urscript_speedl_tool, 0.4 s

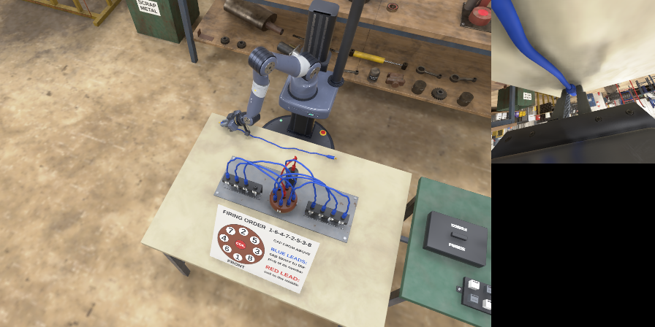R -164 1512 1104, -69 65 32, -42 1 -91, 15. Base. Camera 1529, -3 87 49, 100 3 0

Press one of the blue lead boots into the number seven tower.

speedl(in_tool([-0.054, 0.035, -0.069, 0.14, 0.22, 0.12]), a=5)
rq_move(255)
set_base([0.000, 0.000, 0.000])
